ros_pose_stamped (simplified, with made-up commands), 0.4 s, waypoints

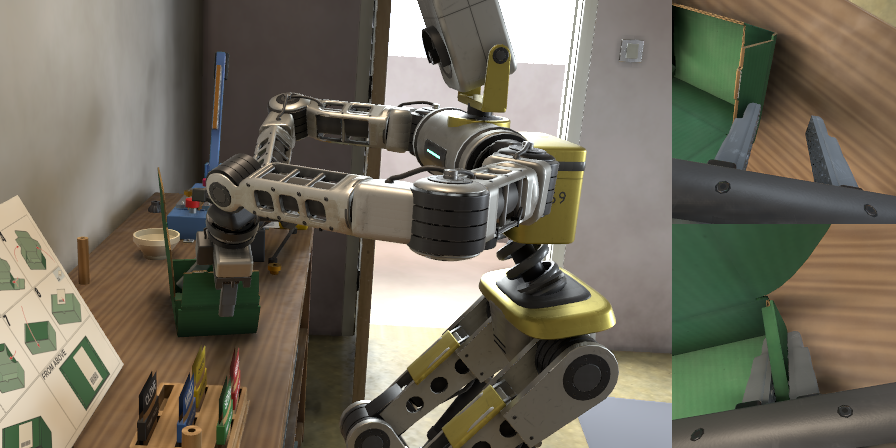R 521 -88 732, 67 5 -74, 8 -100 0, 9. L 460 174 802, 4 -45 -89, -7 89 -45, 42. Base. Camera 503 1254 1203, -18 -95 -26, -98 17 5
right_pose: {position: {x: 0.5210, y: -0.0881, z: 0.7317}, orientation: {x: -0.933, y: -0.035, z: -0.358, w: 0.015}}
right_gripper: {position: 0.0089}
left_pose: {position: {x: 0.4604, y: 0.1744, z: 0.8021}, orientation: {x: -0.041, y: 0.972, z: -0.233, w: 0.012}}
left_gripper: {position: 0.0421}
base: {forward: 0.0000, left: 0.0000, turn_left: 0.000}

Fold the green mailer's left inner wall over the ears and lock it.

right_pose: {position: {x: 0.5238, y: -0.0899, z: 0.7195}, orientation: {x: -0.928, y: -0.032, z: -0.370, w: 0.013}}
right_gripper: {position: 0.0084}
left_pose: {position: {x: 0.4673, y: 0.1131, z: 0.7971}, orientation: {x: -0.041, y: 0.956, z: -0.292, w: 0.013}}
